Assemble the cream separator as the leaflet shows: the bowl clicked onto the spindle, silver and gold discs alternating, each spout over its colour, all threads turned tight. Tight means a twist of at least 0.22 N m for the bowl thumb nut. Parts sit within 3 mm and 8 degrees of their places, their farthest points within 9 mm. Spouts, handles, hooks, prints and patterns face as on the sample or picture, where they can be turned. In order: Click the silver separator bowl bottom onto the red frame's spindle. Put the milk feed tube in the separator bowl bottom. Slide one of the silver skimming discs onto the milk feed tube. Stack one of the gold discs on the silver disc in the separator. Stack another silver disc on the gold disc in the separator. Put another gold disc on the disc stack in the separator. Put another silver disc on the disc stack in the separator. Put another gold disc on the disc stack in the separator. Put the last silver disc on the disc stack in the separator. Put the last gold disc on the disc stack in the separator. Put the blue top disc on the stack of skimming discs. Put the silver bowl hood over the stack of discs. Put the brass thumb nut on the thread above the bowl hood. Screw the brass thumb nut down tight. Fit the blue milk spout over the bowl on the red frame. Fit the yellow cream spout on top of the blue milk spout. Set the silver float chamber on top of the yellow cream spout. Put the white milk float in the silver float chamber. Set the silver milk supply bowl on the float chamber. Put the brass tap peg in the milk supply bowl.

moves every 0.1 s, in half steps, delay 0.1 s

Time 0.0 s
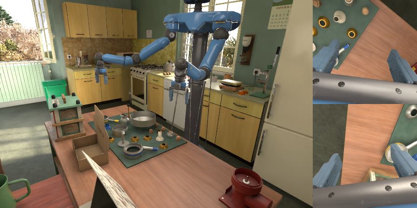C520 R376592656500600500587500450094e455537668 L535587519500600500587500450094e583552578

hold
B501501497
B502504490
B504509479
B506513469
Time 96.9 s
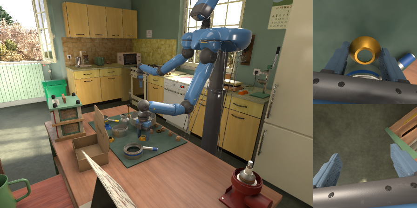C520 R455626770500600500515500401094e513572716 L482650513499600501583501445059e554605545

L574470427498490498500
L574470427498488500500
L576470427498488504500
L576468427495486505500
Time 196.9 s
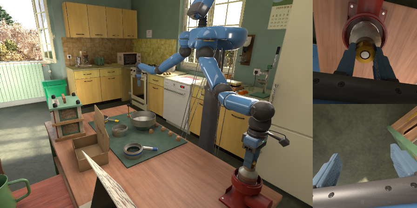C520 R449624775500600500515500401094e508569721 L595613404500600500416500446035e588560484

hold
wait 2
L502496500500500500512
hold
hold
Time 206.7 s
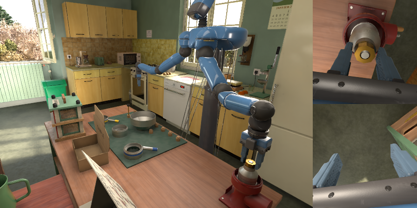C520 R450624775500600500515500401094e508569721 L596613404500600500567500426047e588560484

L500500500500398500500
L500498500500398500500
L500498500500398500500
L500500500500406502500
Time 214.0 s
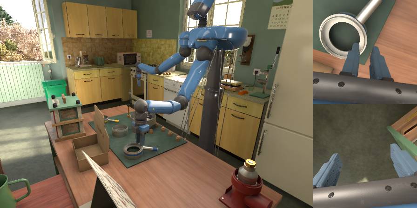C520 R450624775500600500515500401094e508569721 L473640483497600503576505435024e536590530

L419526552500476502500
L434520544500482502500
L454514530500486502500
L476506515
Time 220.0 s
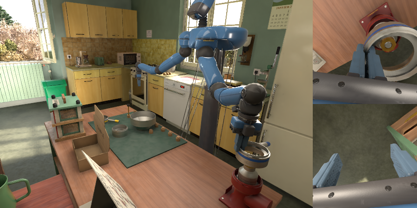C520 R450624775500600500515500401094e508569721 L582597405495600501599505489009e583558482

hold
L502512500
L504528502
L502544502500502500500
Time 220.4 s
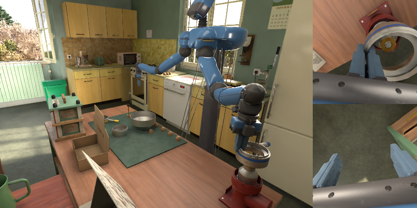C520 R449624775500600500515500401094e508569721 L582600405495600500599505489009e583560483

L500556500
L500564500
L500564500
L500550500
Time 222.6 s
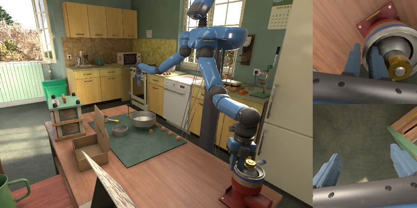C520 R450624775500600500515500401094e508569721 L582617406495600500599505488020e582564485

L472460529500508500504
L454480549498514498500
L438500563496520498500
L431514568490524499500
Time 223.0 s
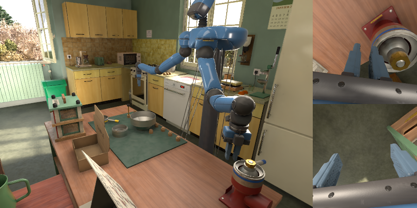C520 R450624775500600500515500401094e508569721 L574611414496600499598504480020e577575493

L429518568484526500500
L431520568484528502500
L433520566488532500500
L433520564490534499500
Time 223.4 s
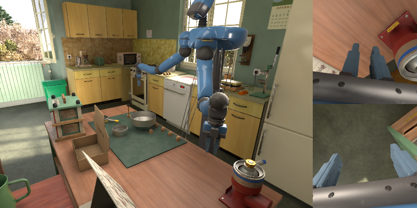C520 R449624775500600500515500401094e508569721 L560614427495599490593501463024e573587506

L436520560492534499500
L438518561496534499500
L438518561498534500500
L438518563498534500500
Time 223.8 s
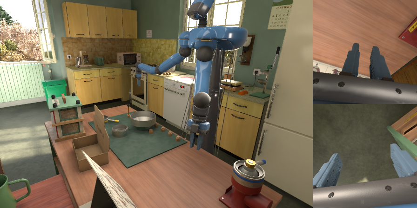C520 R450624775500600500515500401094e508569721 L546618441492599485580497440024e568596519

L438518563498534500500
L435518566500536498500
L433520570500534498500
L430520572502532498500
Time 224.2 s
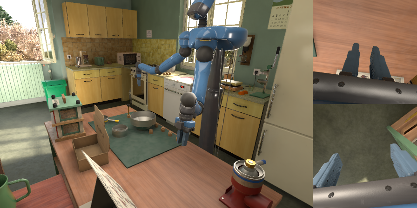C520 R450624775500600500515500401094e508569721 L529623457489598486558495419024e564601532

L430520572504528499500
L430520572504526499500
L433520570504522499500
L442516561504518499500
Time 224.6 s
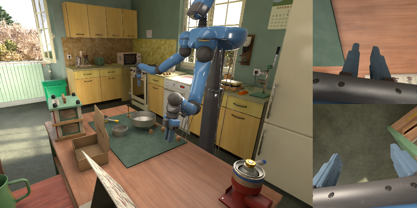C520 R450624775500600500515500401094e508569721 L516627471489599490541496409024e562603537

L456512547504514499500
L475506525
L493502507
hold
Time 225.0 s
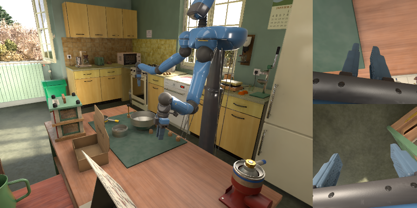C520 R449624775500600500515500401094e508569721 L505630482489599494532497405024e560603541

hold
hold
hold
B501498500
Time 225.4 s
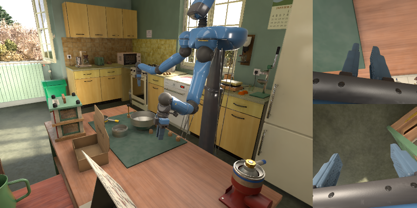C520 R450624775500600500515500401094e508569721 L506630482489599494532498405024e560604541

B505490500
B511480500
B516469500
B521461500
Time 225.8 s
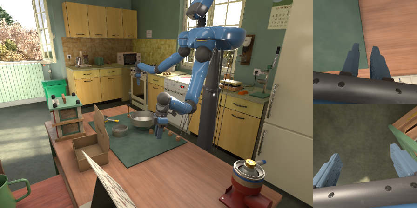C520 R445623781500600501515501401094e503569728 L501630488488599494532498405024e555603548

B525453500
B527449500
B529446501
B529445501
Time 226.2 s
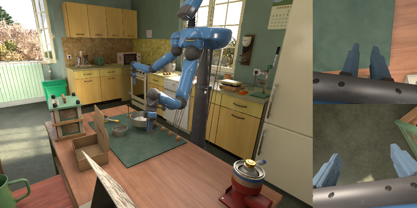C520 R431624800500600500515500401094e492569743 L487630507489599494532498405024e544604563

B528446500
B527449500
B525453500
B521460500
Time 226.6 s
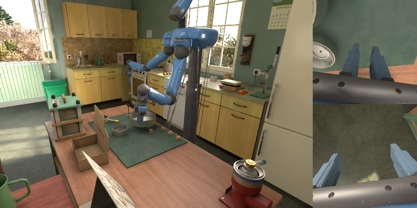C520 R413624824500600500515500401094e472569770 L469629531489599494532497405024e524604590

B517468500
B512478500
B506488500
hold
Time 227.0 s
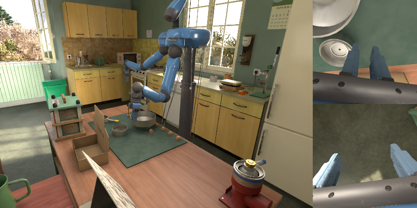C520 R405625834500600500515499401094e465569780 L462629541489599493532497405024e517604599

hold
hold
hold
hold
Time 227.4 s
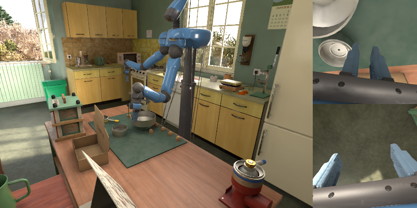C520 R407623833500600500515500401094e465569779 L463630539489599494532498405024e517604599

hold
hold
hold
hold
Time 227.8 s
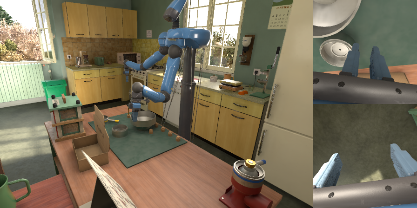C520 R406624834500600500515500401094e465569780 L462630540489599494532498405024e517604599

hold
L484502518500504500500
L463502540500510500500
L446504558500516498500
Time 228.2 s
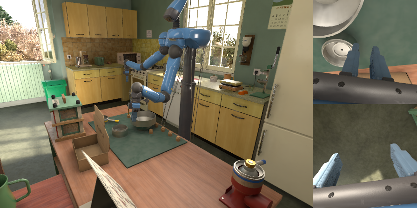C520 R406624833500600500515500401094e465569780 L460630543489599494530498405024e517604600

L437508569502520498500
L432512572504524497500
L432516574504528497500
L432520574502530496500
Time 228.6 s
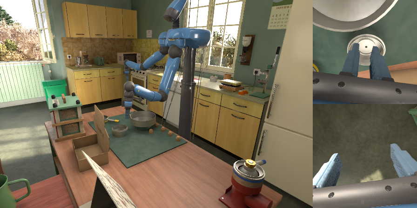C520 R406624833500600500515500401094e465569780 L444633560491600498511499401024e510603604

L434522572502532496500
L435520570504534497500
L437520569504534497500
L439520565502534496500
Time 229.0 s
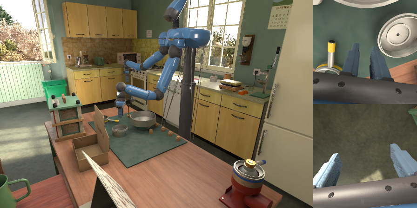C520 R406624833500600500515500401094e465569780 L431637574494600502488501401024e505601606

L439520565501534496500
L437520569501534496500
L435520570502534496500
L434520572502530496500
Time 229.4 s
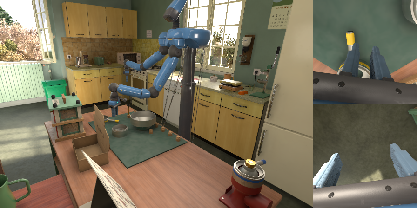C520 R406624833500600500515500401094e465569780 L415643591499600504459503409024e491596610

L432520572500526498500
L433520570500524498500
L437520567500520498500
L451516554500516500500
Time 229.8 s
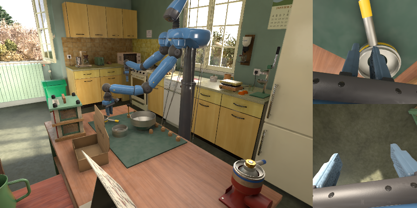C520 R406624833500600500515500401094e465569780 L400648607503600504443505418024e478587615

L465510538500510500500
L482504518
hold
hold
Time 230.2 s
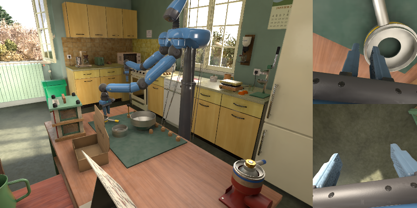C520 R406624834500600500515500401094e465569780 L395649612503600503440505420024e472582617

hold
L500500500
L500510500
L498526500
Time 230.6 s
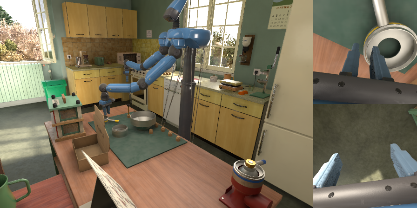C520 R406624833500600500515500401094e465569780 L395649612503600504440505420024e473582617

L498534500
L498532500
L500524500
hold
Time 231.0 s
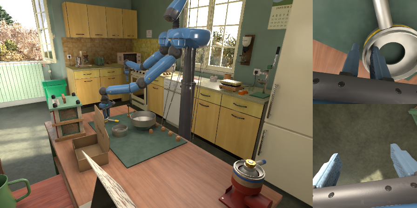C520 R406624833500600500515500401094e465569780 L395657612503600504440505420024e470580617

hold
L500498500500502500476
hold
hold
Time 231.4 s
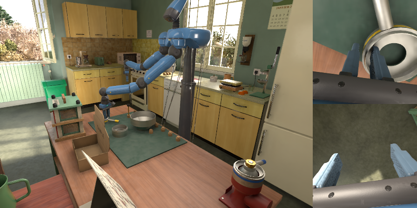C520 R406624833500600500515500401094e465569780 L395657612503600504439505421024e470580617

hold
hold
hold
hold
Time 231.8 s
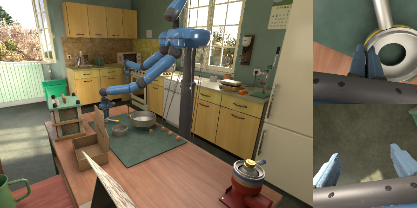C520 R406624833500600500515500401094e465569780 L395657612503600504439505421008e470580617

hold
L507478493500498502500
L514452484500494502500
L530436470500490502500
L544426455502486502500
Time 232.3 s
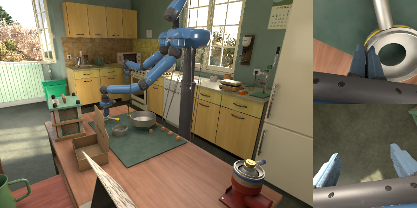C520 R406624833500600500515500401094e465569780 L398648608501600504442504418008e477586615

L549426448501484504500
L549426446501482504500
L551426446499480504500
L551430444499478506500
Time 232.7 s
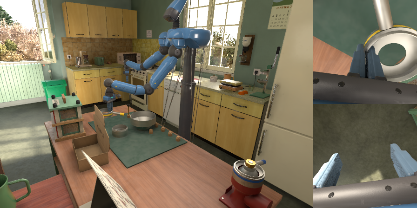C520 R406624833500600500515500401094e465569780 L408634598497600505452503412008e485592612

L552448442498474512500
L552466438498470516500
L554480436498468514500
L554486436498468512500
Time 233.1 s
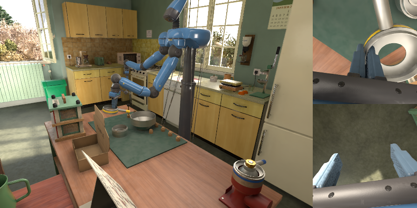C520 R406624833500600500515500401094e465569780 L419623585486599502472498404008e495597608

L554488438499466510500
L552488440499466508500
L552488440497466506500
L556488437497464506500
